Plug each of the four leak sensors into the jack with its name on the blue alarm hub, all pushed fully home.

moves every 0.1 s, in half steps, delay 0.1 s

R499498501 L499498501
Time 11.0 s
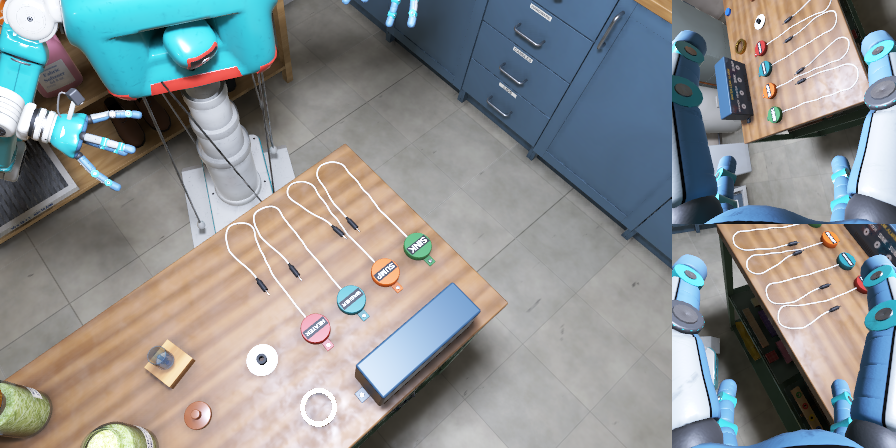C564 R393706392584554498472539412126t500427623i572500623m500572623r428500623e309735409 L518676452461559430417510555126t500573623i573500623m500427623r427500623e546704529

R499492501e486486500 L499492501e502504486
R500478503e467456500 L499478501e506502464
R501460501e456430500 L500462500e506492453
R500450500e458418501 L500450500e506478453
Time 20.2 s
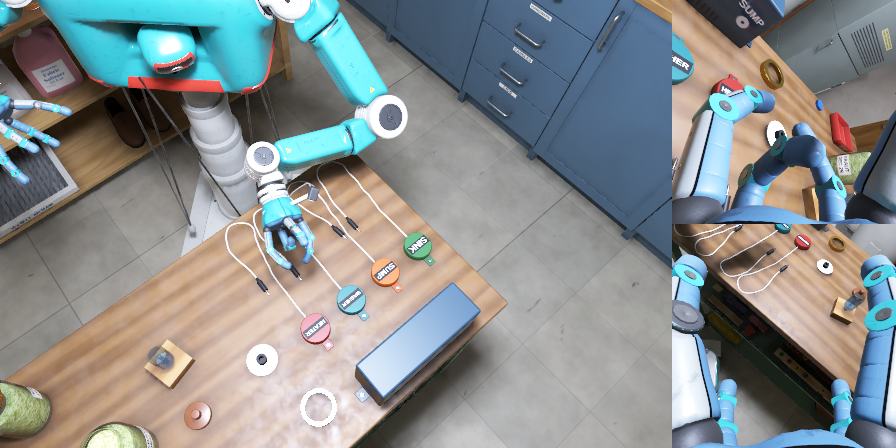C564 R363691384578554469444539427126t500427623i572500623m500572623r428500623e275705436 L478738347540533414528407477066t500597606i518500623m500517579r482500623e518729427

L486532522531484505500e466510479
L486528522530488502500e470508483
L486522522525490502500e474506484
L488514519521492502500
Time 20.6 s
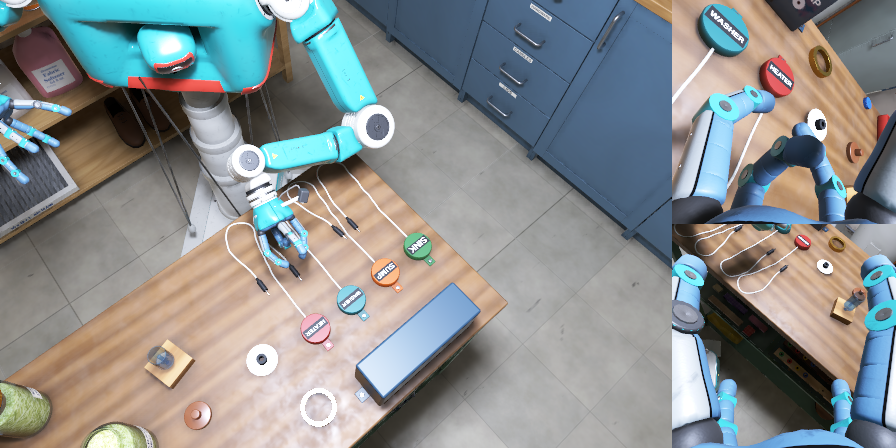C564 R363691384578554469444539427126t500427623i572500623m500572623r428500623e275705436 L475745352547552428534415461066t500597606i518500623m500517579r482500623e512731423

L490512518517494501500
L492506514512496498500
L494502508507498499500
hold
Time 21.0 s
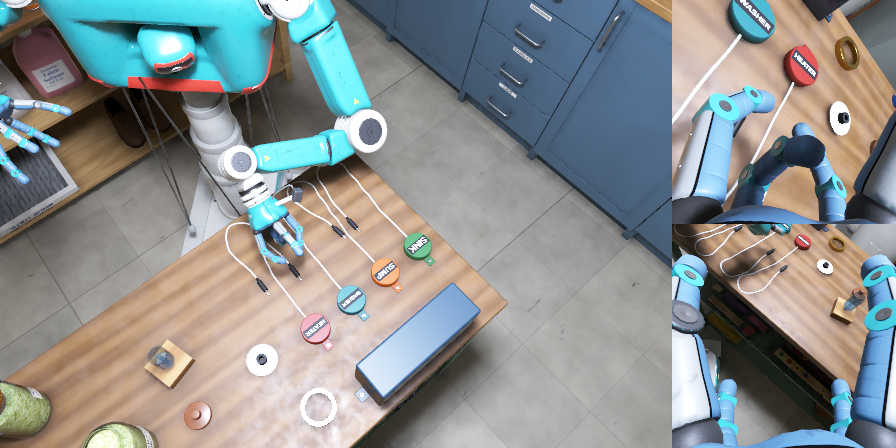C564 R363691384578554469444539427126t500427623i572500623m500572623r428500623e275705435 L473748355549558435535418454066t500597606i518500623m500517579r482500623e509732422

L499498502502500501500
hold
hold
L501510503
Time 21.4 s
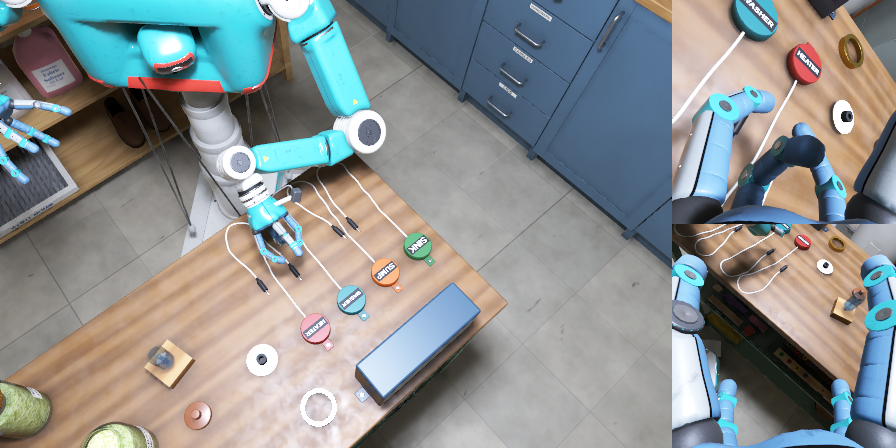C564 R363691384578554469444539427126t500427623i572500623m500572623r428500623e275705435 L473748355549559436536419453066t500597606i518500623m500517579r482500623e509732422

L499526506498500499500
L496542509496500498500
L495552511496500498500
L496552509496500498500
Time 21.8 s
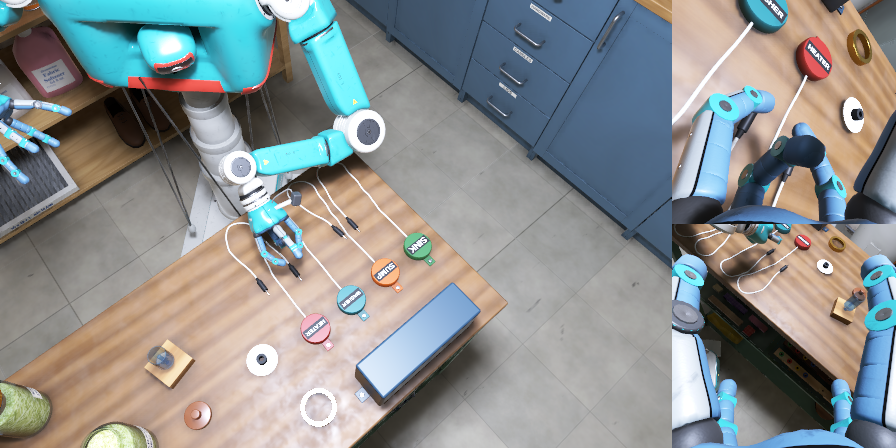C564 R363691384578554469444539427126t500427623i572500623m500572623r428500623e275705435 L472755356549558435535418454066t500597606i518500623m500517579r482500623e508733424

L496546509496500498500
L499534508
L498520506
L498508504
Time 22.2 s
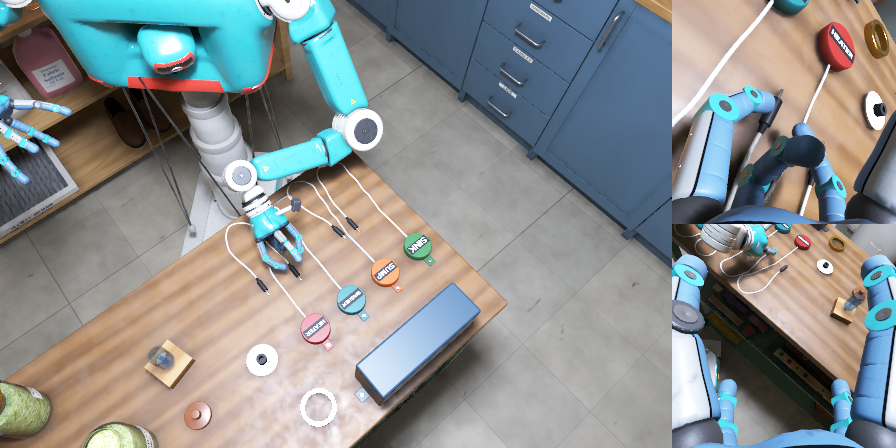C564 R363691384578554469444539427126t500427623i572500623m500572623r428500623e275705435 L472765358550556434534417456066t500597606i518500623m500517579r482500623e508737428

hold
hold
L502498501
L503500497
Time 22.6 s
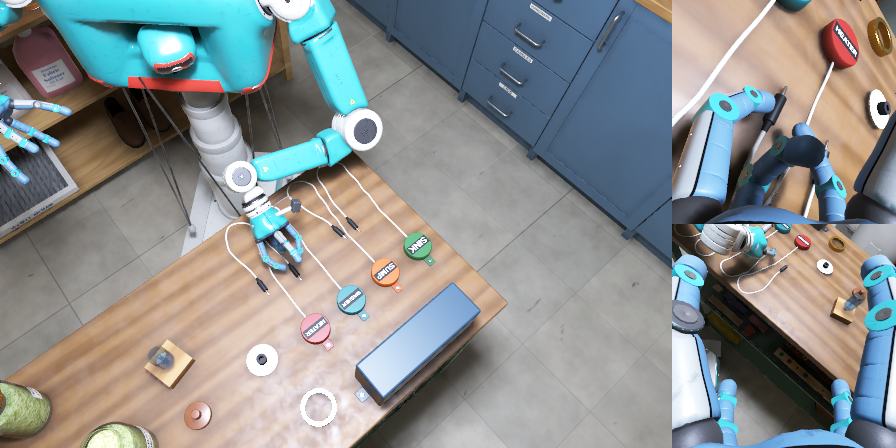C564 R363691384578554469444539427126t500427623i572500623m500572623r428500623e275705435 L472765358550556434534417456066t500597606i518500623m500517579r482500623e508737428

L505500493
L506500492
L506500492499498497500
L506502492
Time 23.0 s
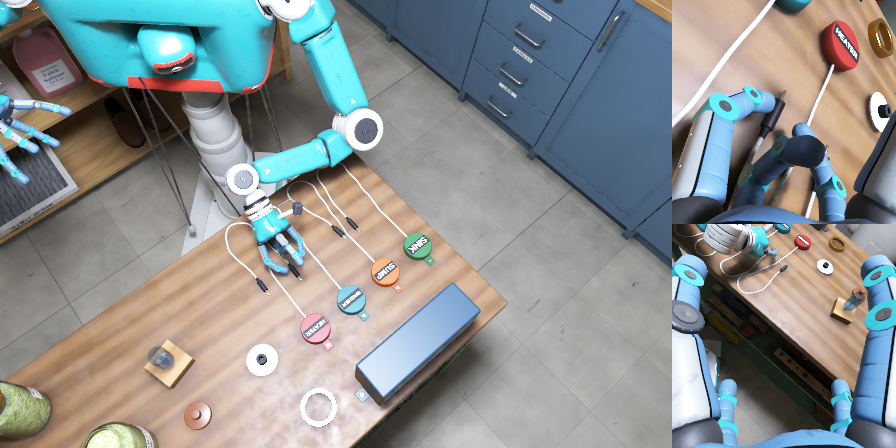C564 R363691384578554469444539427126t500427623i572500623m500572623r428500623e275705436 L473766356551555434534417456066t500597606i518500623m500517579r482500623e508736428

L505504493500500500500
L504506495
L504506495
L504506495
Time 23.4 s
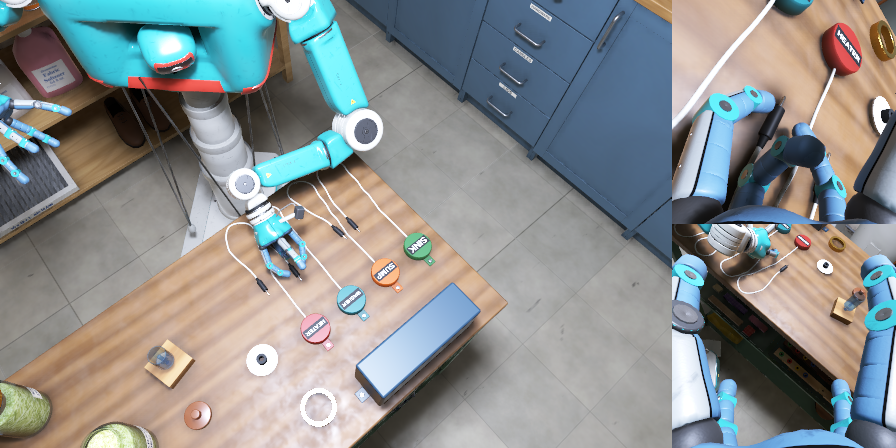C564 R363691384578554469444539427126t500427623i572500623m500572623r428500623e275705436 L474768355551555434533417456066t500597606i518500623m500517579r482500623e508736428

L502506496
L501506498
L499506502
L499506502
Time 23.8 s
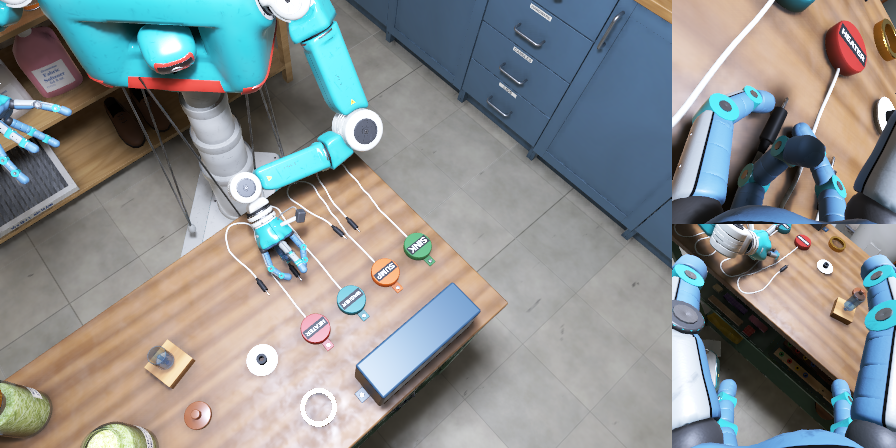C564 R363691384578554469444539427126t500427623i572500623m500572623r428500623e275705436 L474769354551555434533417456066t500597606i518500623m500517579r482500623e507736428

L499506502
L499506502
L500498500
hold
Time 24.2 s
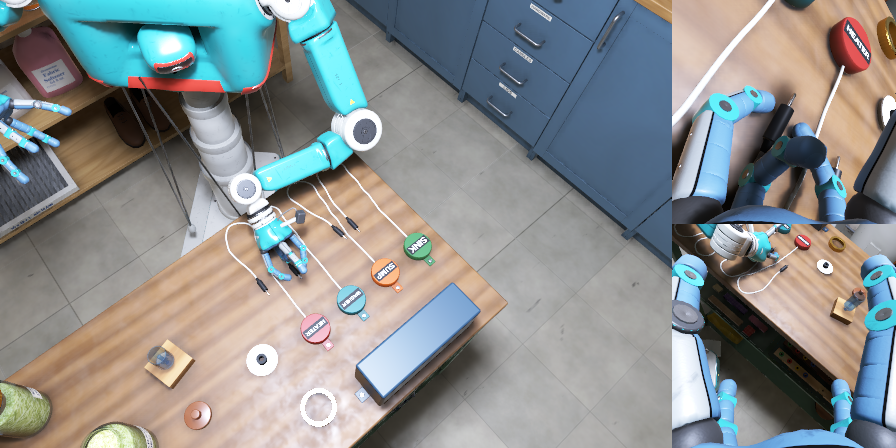C564 R363691384578554469444539427126t500427623i572500623m500572623r428500623e275705436 L474770354551555434534417456065t500597606i518500623m500518578r482500623e507737428

L502496501
hold
hold
hold
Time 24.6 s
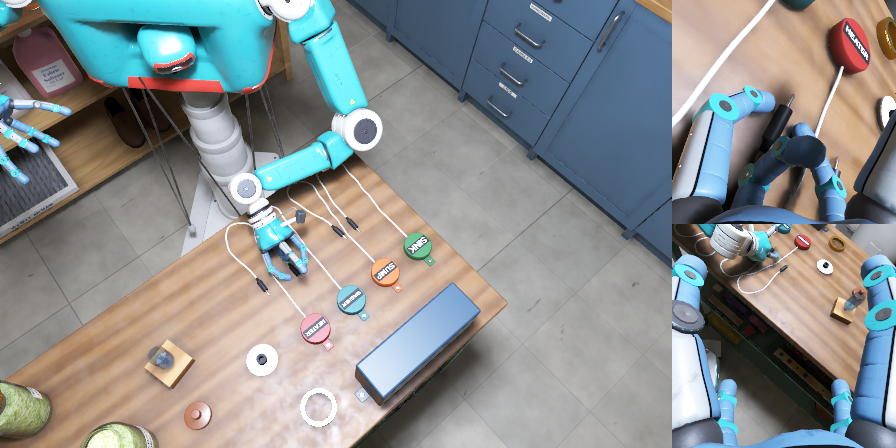C564 R363691384578554469444539427126t500427623i572500623m500572623r428500623e275705436 L474770354551555434534417456066t500597606i518500623m500518579r482500623e507736428

hold
L499500502
L500502500
hold
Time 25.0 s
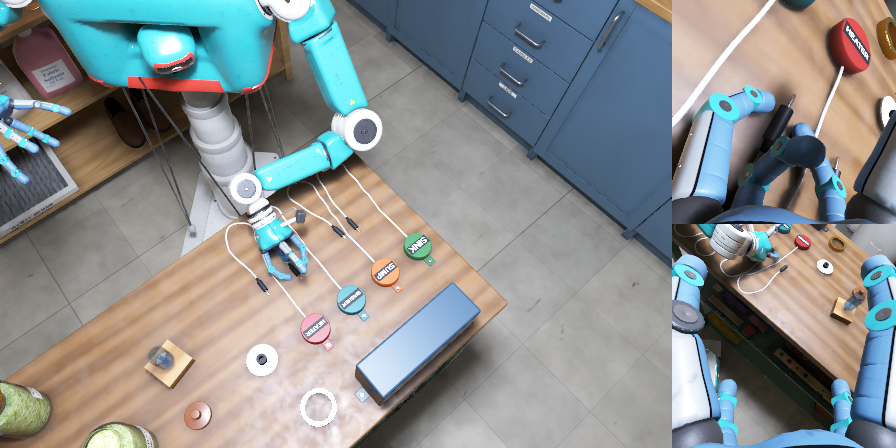C564 R363691384578554469444539427126t500427623i572500623m500572623r428500623e275705436 L474770354551555434534417456065t500597606i518500623m500518578r482500623e507737428

hold
hold
Li498500500r502500500
Li489500499r511500499
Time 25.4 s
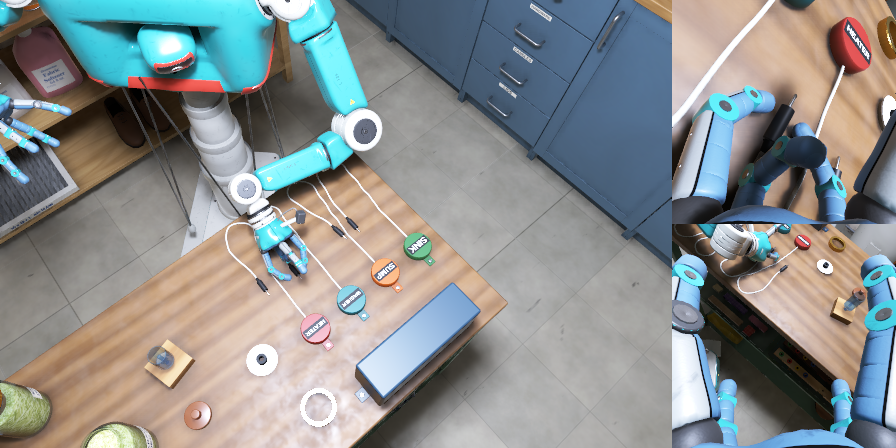C564 R363691384578554469444539427126t500427623i572500623m500572623r428500623e275705436 L474770354551556434534417456065t500597606i518500623m500518578r482500623e507737428

hold
Li488500498r512500498
Li490500497r510500497
Li485500494r515500494
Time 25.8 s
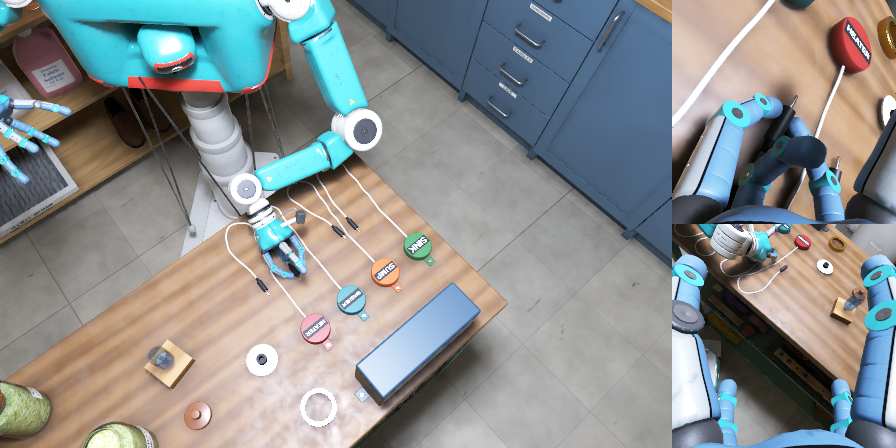C564 R363691384578554469444539427126t500427623i572500623m500572623r428500623e275705436 L474770354551556434534417456065t500597606i511500624m500518578r489500624e507737428

Li485500493r515500493
hold
hold
L502492501
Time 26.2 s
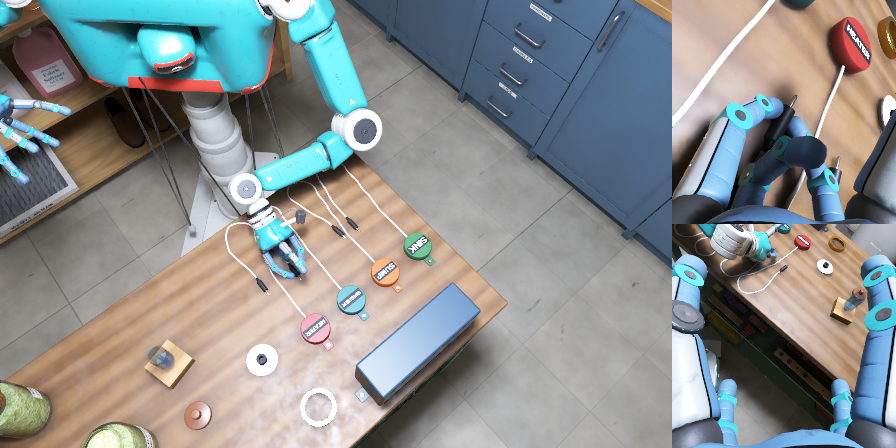C564 R363691384578554469444539427126t500427623i572500623m500572623r428500623e275705436 L474770354551556434534417456065t500597606i510500625m500518578r490500625e507737428

L503482499
L506466496
L511456494
L531456485502498501500
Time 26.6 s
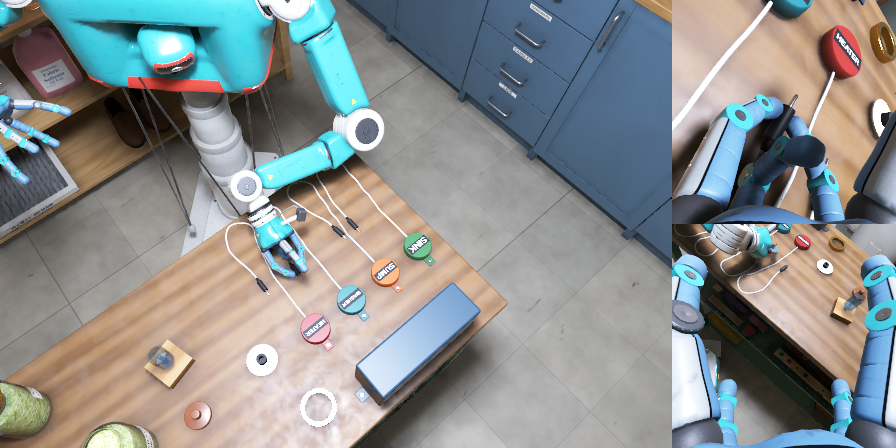C564 R363691384578554469444539427126t500427623i572500623m500572623r428500623e275705436 L475766354551556434534417456066t500597606i510500625m500517579r490500625e508736427

L553462473504498502500
L572472464503500503500
L585482460503500503500
L591488465505500504500
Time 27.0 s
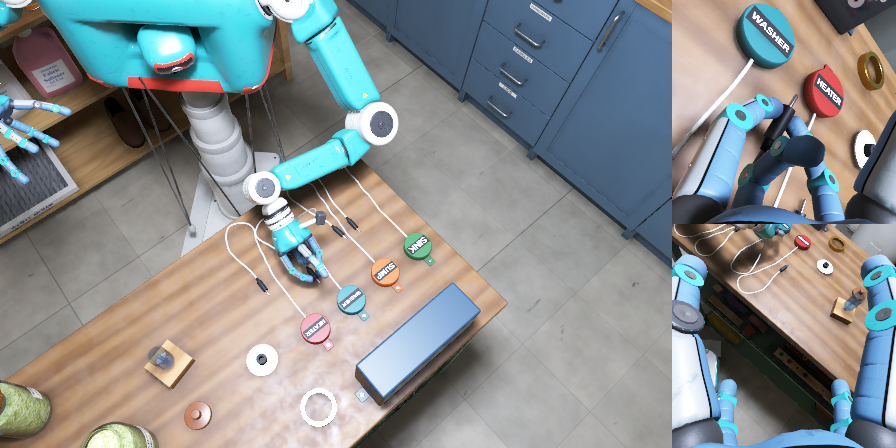C564 R363691384578554469444539427126t500427623i572500623m500572623r428500623e275705436 L490759346550558436536419454066t500597606i510500625m500517579r490500625e518728426

L595490476505500504500
L597492492505500504500
L600494506505498504500
L598496521505498504500
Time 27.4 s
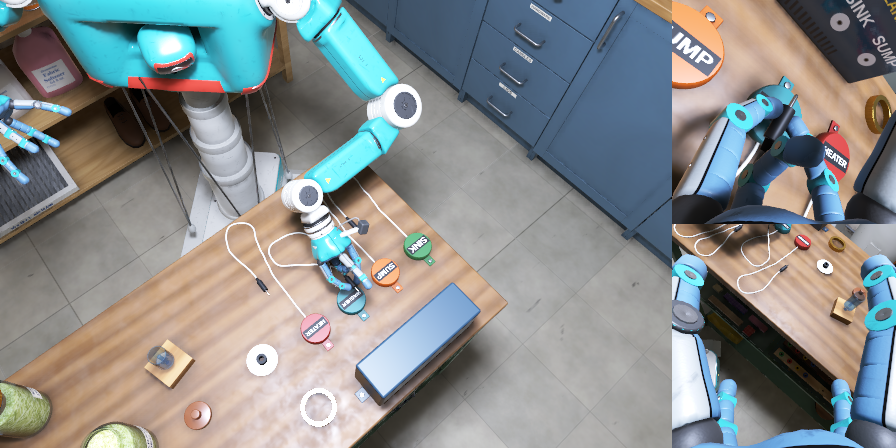C564 R363691384578554469444539427126t500427623i572500623m500572623r428500623e275705436 L508758343548562438538422451066t500597606i510500625m500517579r490500625e527722430

L594498530
L588500529503500503500
L580500522503500503500e536470542
L566500504504500502500
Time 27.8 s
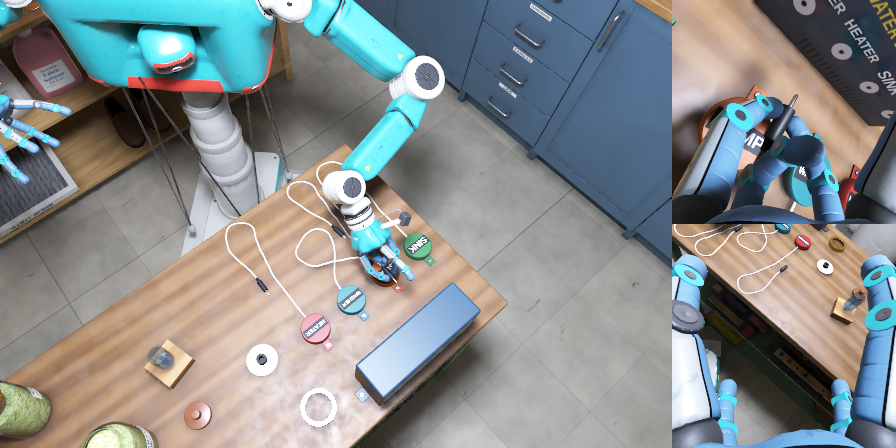C564 R363691384578554469444539427126t500427623i572500623m500572623r428500623e275705435 L530758349547565440541424449066t500597606i510500625m500517579r490500625e541712442

L551502487
L535500480
L521500481
L509500489
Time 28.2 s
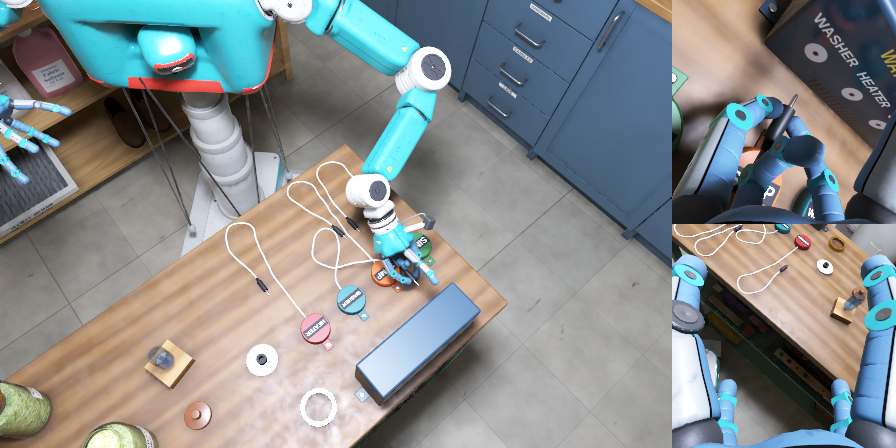C564 R363691384578554469444539427126t500427623i572500623m500572623r428500623e275705435 L538758346547566441541425448066t500597606i510500625m500517579r490500625e542710443

hold
hold
hold
L510496491501498503500
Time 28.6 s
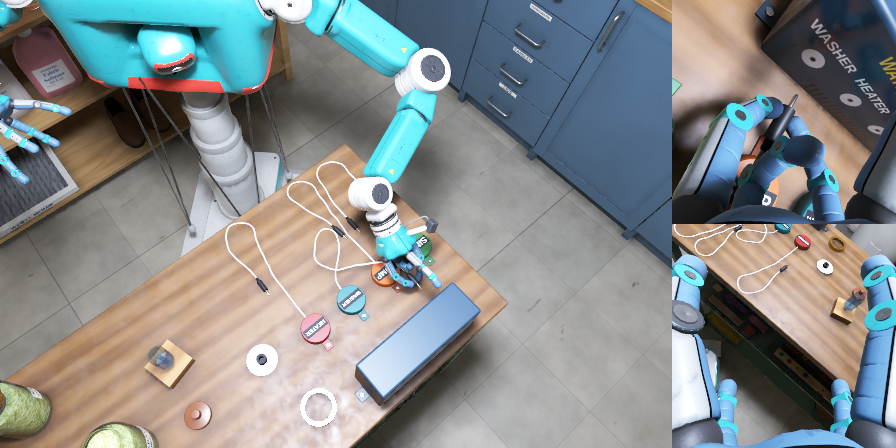C564 R363691384578554469444539427126t500427623i572500623m500572623r428500623e275705435 L539759345547566441541425448066t500597606i510500625m500517579r490500625e542710442

L520494480503498503500
L525492474505498504500
L524494475
L517494481502500501500
